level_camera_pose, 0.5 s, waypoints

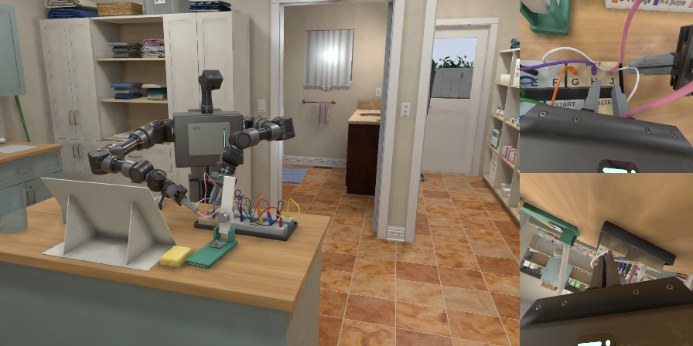R -265 561 1591, 79 47 -38, 6 57 82, 3. L -187 538 1614, -33 80 -51, -83 1 55, 21. Base. Camera 631, 0 25 97, 100 0 0
R434640648579547462506557582003 L453635654467580449417501555021 B500500500

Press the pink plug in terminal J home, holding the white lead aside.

R434640648579547461506557582004 L446639647471579446412501548022
